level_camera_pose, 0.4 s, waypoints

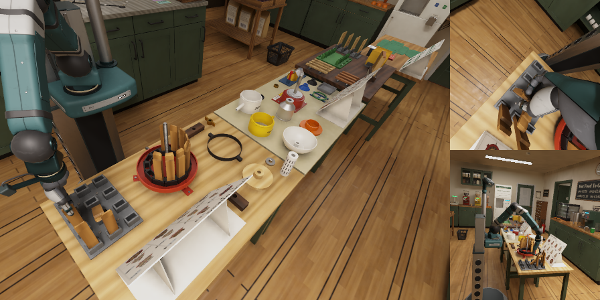R -353 639 321, 44 80 -41, -59 60 54, 8, tips 18 51 120, 23 72 101, 5 75 107. Base. Camera 1585, 10 71 70, 99 -13 0
R412660330544580459441560554008t500500500i500500500m500500500 B500500500

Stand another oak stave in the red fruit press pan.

R412660330544580459441560554000t503511493
